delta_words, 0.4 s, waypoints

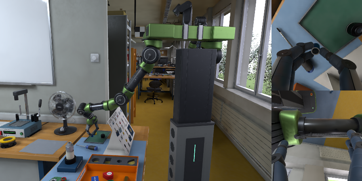R 538 -68 1495, 0 100 0, -18 0 98, 126, tips 0 -75 146, 12 74 147, -12 74 147. L -354 631 1421, 0 100 0, 86 0 51, 10, tips 0 14 145, 12 -15 146, -12 -13 146. Base. Camera 1558, 0 18 98, 100 -1 0

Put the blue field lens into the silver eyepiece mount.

R left 1 near 1t500500500 L left 36 up 70 near 163 tipaway 2 ccw 27 tipleft 8 close 10t500493497i500506498m500507498
